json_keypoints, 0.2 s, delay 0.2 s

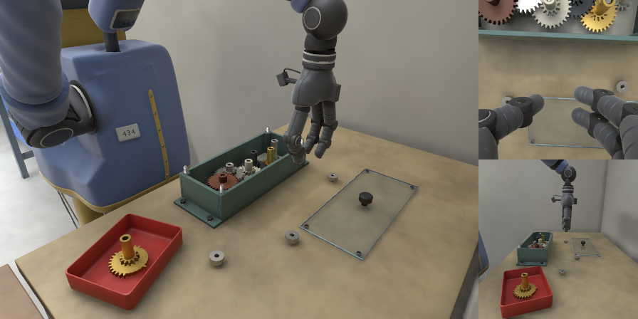R 690 62 961, -1 -1 -100, 2 100 -1, 35, tips 0 -29 176, 15 29 178, -15 28 178. Base. Camera 1000 -501 1283, -58 65 -48, 74 67 0
{"arm": {"points": [692.0, 62.6, 1081.2, 689.9, 33.8, 961.5, 690.9, 89.2, 960.9], "thumb": [0.0, -29.4, 176.5], "index": [15.2, 28.7, 178.0], "middle": [-15.2, 28.3, 177.8]}, "base": [0.0, 0.0, 0.000]}

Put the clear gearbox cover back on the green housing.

{"arm": {"points": [776.9, 132.1, 1075.5, 776.3, 102.9, 955.8, 776.9, 158.4, 955.2], "thumb": [0.0, -29.1, 176.4], "index": [15.2, 28.8, 178.0], "middle": [-15.2, 28.4, 177.8]}, "base": [0.1, 0.0, 0.000]}
